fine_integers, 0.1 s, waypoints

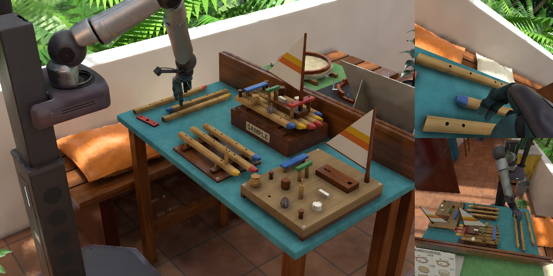R 518 100 79, 1 0 -100, 40 92 0, 32, tips 15 23 124, 24 70 125, 6 70 125, -10 40 66, -21 39 59. Base. Camera -476 -1471 986, 50 70 -50, 80 -59 -3
51820,10038,7937,6368,30701,-39,3233,1481,2298,12444,2390,7029,12497,577,7033,12503,-976,4047,6563,-2109,3946,5919,0,0,0

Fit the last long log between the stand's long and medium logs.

54289,17834,7959,1897,31305,-34,3134,1496,2337,12444,2386,6962,12494,574,7041,12501,-982,4057,6523,-2070,3949,5886,-11,-54,2
